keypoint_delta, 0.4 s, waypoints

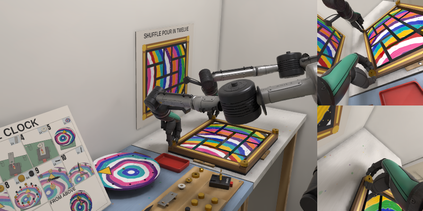R 245 528 1457, 2 100 3, 58 -3 82, 20, tips 15 29 124, 24 63 125, 6 66 126, -10 43 56, -22 42 51. L 57 528 1174, 1 100 2, -45 2 -89, 21, tips 16 -28 124, 24 -64 125, 6 -65 125, -10 -43 56, -22 -41 51. Base. Camera 574, 0 32 95, 100 -1 0

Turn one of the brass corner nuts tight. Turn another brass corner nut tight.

R504500497519499487470499517t500496500i500505500m500503500r500499500l501500500 L503501498523499488470500509t500503500i500496500m500496500r500501500l501501500 B500500501
